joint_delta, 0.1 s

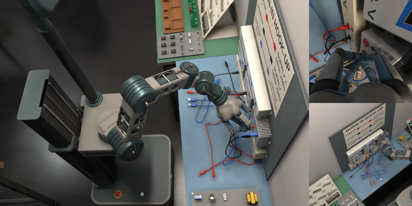R joints 52 -90 20 104 50 27 49, 637 -62 198, 60 -40 -70, 43 -57 70, 7, tips 0 -16 154, 6 0 150, 0 11 152, -10 0 153. Torso joints 527. Base. Camera 469 -579 1377, -15 48 -87, 99 3 -16

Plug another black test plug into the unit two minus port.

R498503505496497495501493t500522485i476500479m500470476r531500473 B500500500
